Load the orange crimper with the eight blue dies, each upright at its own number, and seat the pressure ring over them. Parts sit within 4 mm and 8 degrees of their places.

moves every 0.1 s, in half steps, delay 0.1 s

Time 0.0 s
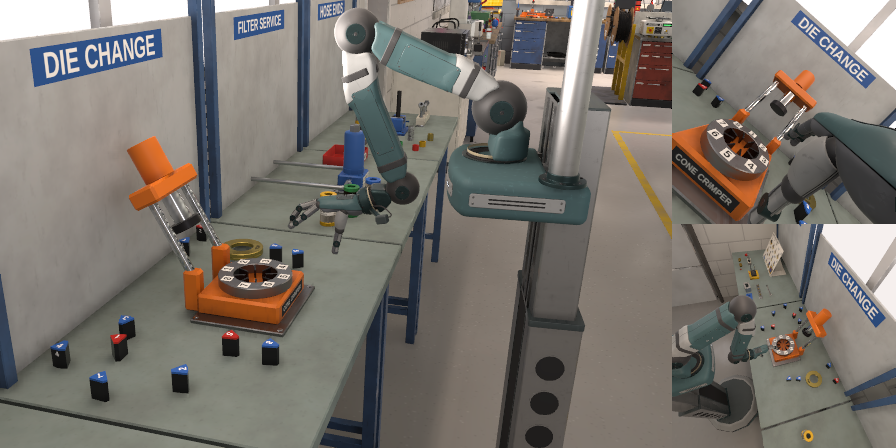C521 R493649619452588502413452513096t515488623i521606624m504606625e514533621

hold
Rm500498500
Ri498500500m500481499
Ri496500500m500456485
Ri495500500m501445462
Rm502459456
Ri498500500
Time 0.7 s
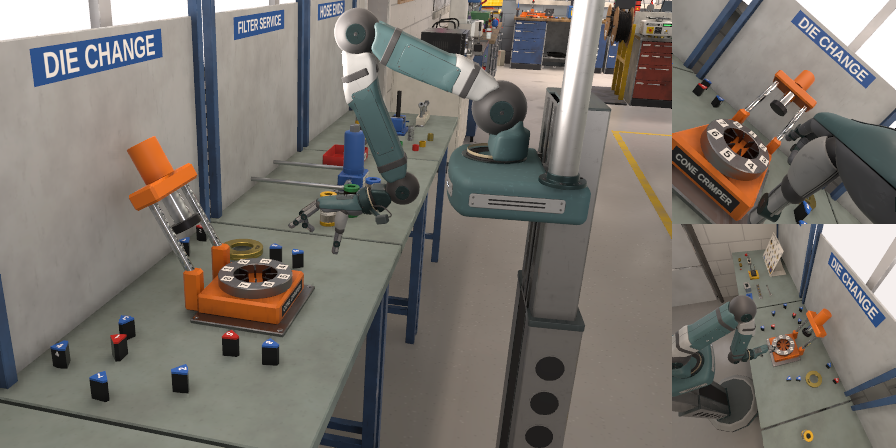C521 R493649619452588502413452513076t515488623i517605624m505553600e514533621

Rm501496487
Rm501499493
Rm500500495
R500506500
R500520500e500520500
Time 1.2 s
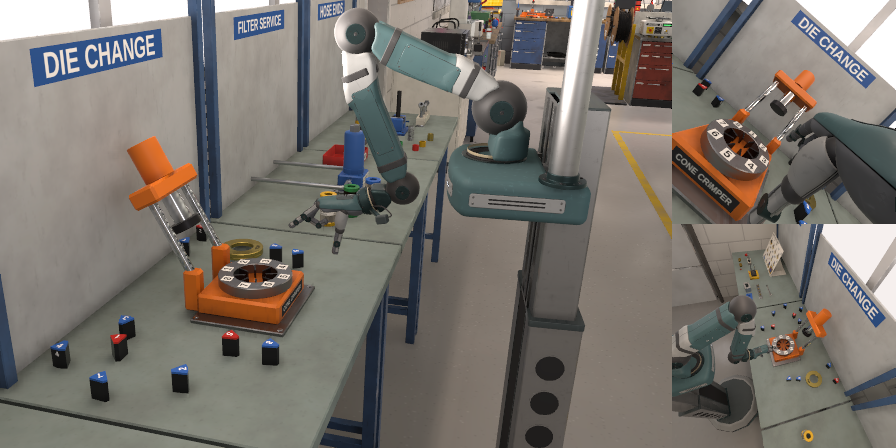C521 R493649619452588502413452513072t515488623i516605624m506544575e514533621

R500534500e502534499
R500542500e502542499
R500540500e502540499
R500530500e503530500
hold
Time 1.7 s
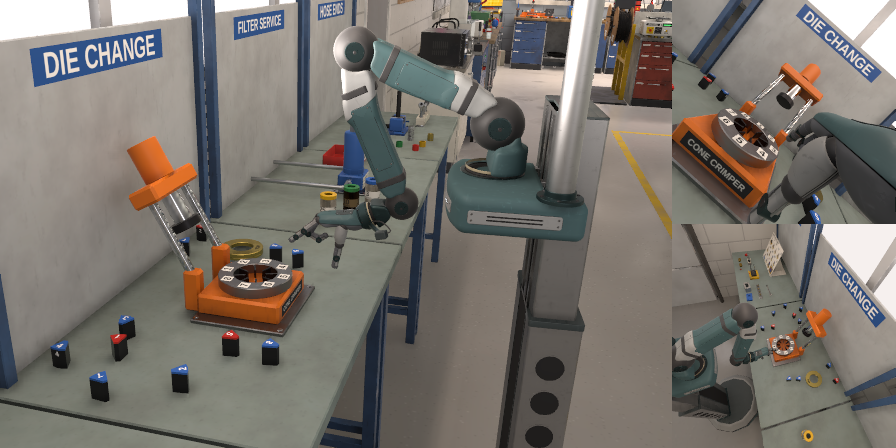C521 R493659619452588502413452513072t515488623i516605624m506544574e514542621

hold
hold
hold
hold
R490496503
R476490505
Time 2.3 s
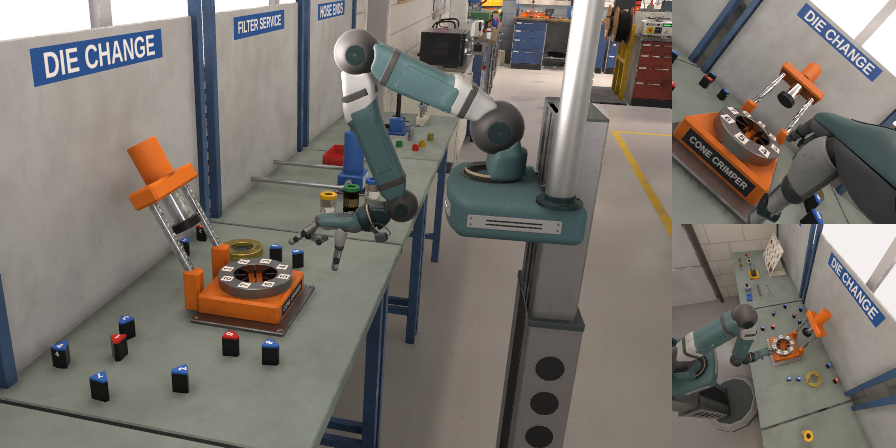C521 R493660619452588502413452513072t515488623i516605624m506544574e514544621

R456482507
R438474510
R421464513500502500500
R412460515
R419462514
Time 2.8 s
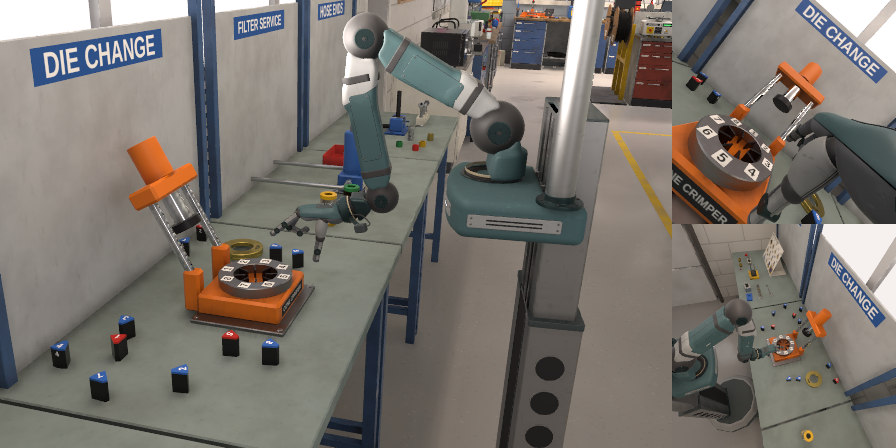C521 R481655621452588503413452514072t515488623i516605624m506544574e520534621

R432468512
R450478509
R467486506
R484492502
hold
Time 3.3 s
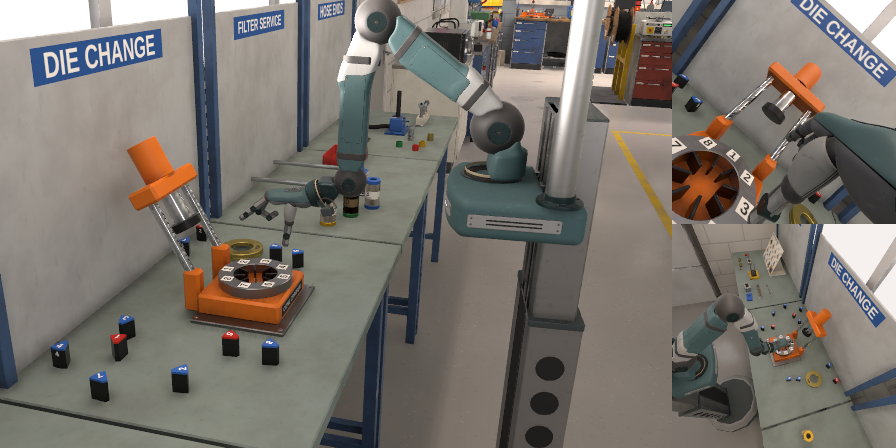C521 R462647624453588503413453514072t515488623i516605624m506544574e525527620

R500500500
hold
B500500501
B500500510
B500500527
B500500545
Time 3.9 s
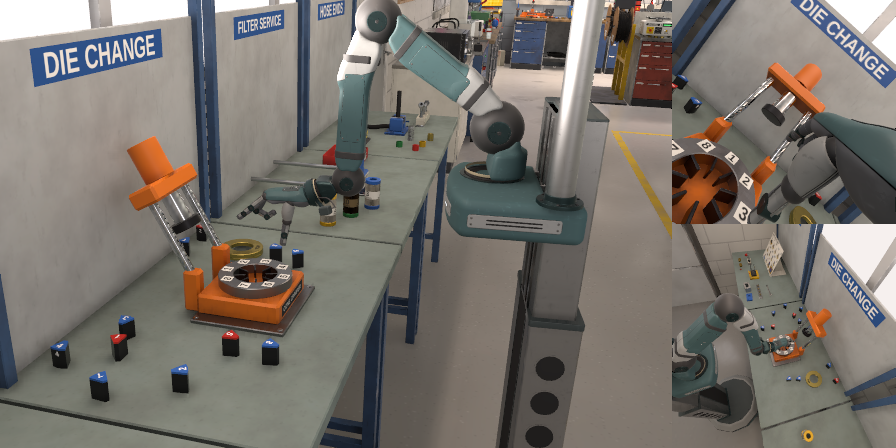C521 R462647623452588503413452513072t515488623i516605624m506544574e525527620

R500500497 B500500557
B500500561
B500500557
B500500547
B500500532
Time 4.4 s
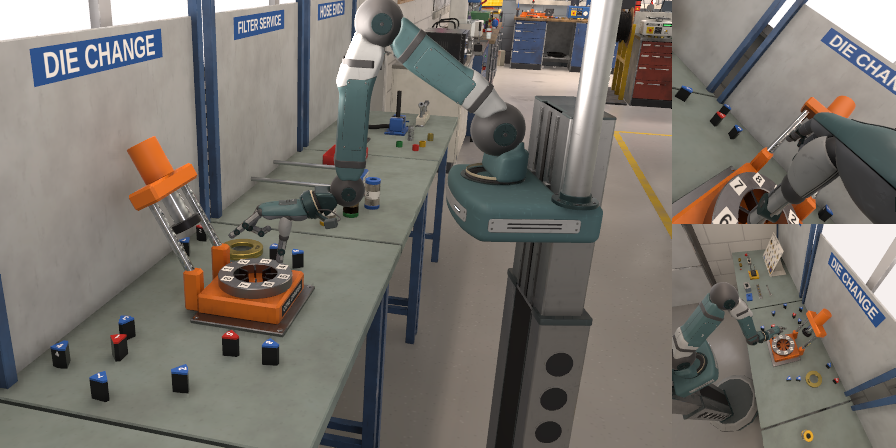C521 R462647596453588494412452497072t515488623i516605624m506544574e524527603

B501500514
R500500503 B508500505
B520500508
B535500516
B547501522
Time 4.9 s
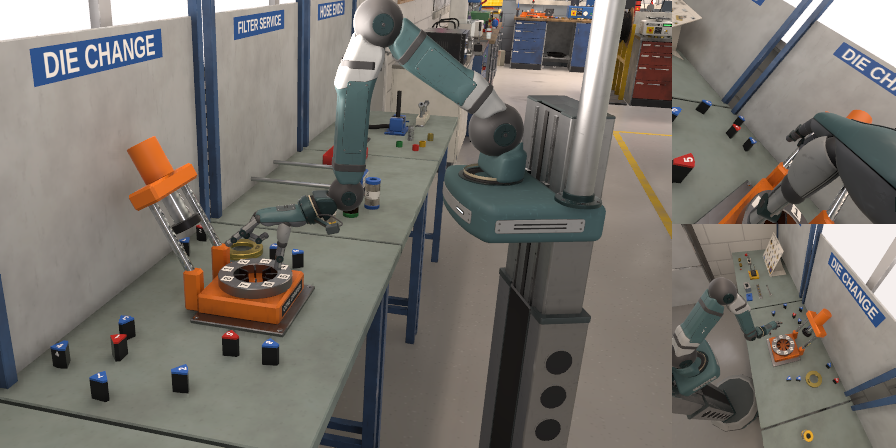C521 R461646584453588490413452490072t515488623i516605624m506544574e521527597

R496502498 B555501527
B559502528
B559502528
B555501525
B547501521
